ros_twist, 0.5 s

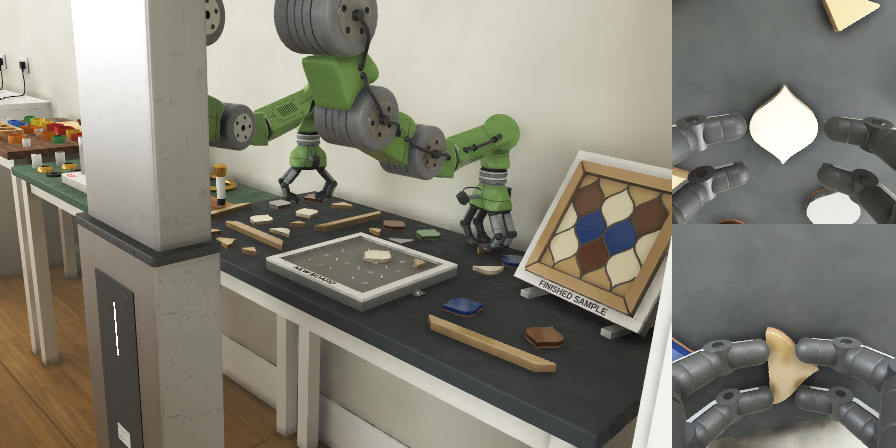R 621 -150 6, 0 0 -100, 23 97 0, 15, tips 18 -16 131, 18 15 131, -18 15 131, -18 -15 131. L 482 308 36, 0 0 -100, -88 48 0, 47, tips 18 32 130, 18 -31 130, -18 -31 130, -18 31 130. Base. Camera -559 -920 463, 65 70 -29, 74 -68 3

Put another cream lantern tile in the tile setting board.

right_twist: {linear: {x: -0.029, y: 0.006, z: 0.083}, angular: {x: 0.00, y: 0.00, z: 0.30}}
right_gripper: {position: 0.000}
right_thumb: {thumb_x: 0.000, thumb_y: 0.000, thumb_z: 0.000}
right_index: {index_x: 0.000, index_y: 0.000, index_z: 0.000}
right_middle: {middle_x: 0.000, middle_y: 0.000, middle_z: 0.000}
right_ring: {ring_x: 0.000, ring_y: -0.002, ring_z: 0.001}
left_twist: {linear: {x: 0.000, y: 0.000, z: 0.000}, angular: {x: 0.00, y: 0.00, z: 0.00}}
left_gripper: {position: 0.048}
left_thumb: {thumb_x: 0.000, thumb_y: 0.000, thumb_z: 0.000}
left_index: {index_x: 0.000, index_y: 0.000, index_z: 0.000}
left_middle: {middle_x: 0.000, middle_y: 0.000, middle_z: 0.000}
left_ring: {ring_x: 0.000, ring_y: 0.000, ring_z: 0.000}
cmd_vel: {linear: {x: 0.000, y: 0.000}, angular: {z: 0.000}}
